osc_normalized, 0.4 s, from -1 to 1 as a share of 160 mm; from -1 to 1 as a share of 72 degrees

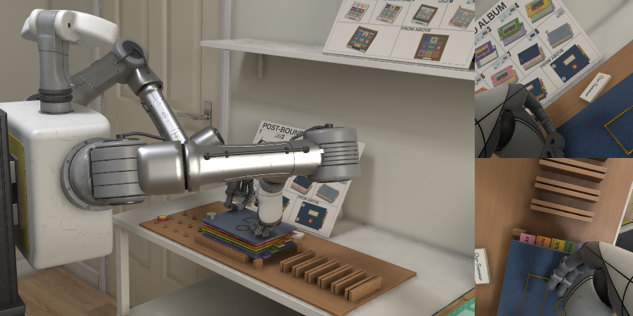R 603 60 121, 19 88 -44, -10 -43 -90, 39, tips 14 23 134, 25 78 136, 7 78 135, -11 79 131. L 634 211 87, -1 1 -100, -99 -17 0, 9, tips 17 -32 122, 19 -69 123, 7 -47 72, -11 -44 64. Base. Camera -328 -1236 697, 53 81 -26, 84 -54 3

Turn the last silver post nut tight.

[0.000, 0.003, -0.001, 0.000, 0.000, 0.000, 0.02, 0.000, 0.000, 0.000, 0.000, 0.000, 0.000, 0.000, 0.000, 0.000, 0.000, 0.000, 0.000, 0.006, 0.000, -0.003, 0.000, -0.005, -0.663, 1.00, -0.006, -0.004, -0.001, 0.000, 0.000, 0.000, 0.000, -0.007, -0.018, 0.000, -0.004, -0.012, 0.000, 0.000, -0.001]
